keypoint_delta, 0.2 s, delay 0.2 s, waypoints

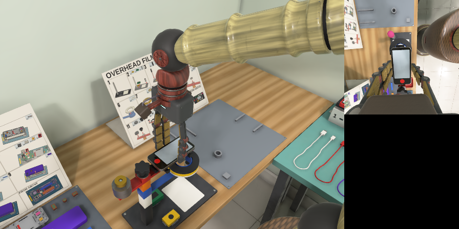R 0 543 517, -1 100 0, 67 1 -74, 59. Base. Camera 795, 0 64 77, 100 0 0

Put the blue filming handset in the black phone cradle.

R501502500506499493494499507 B499500500
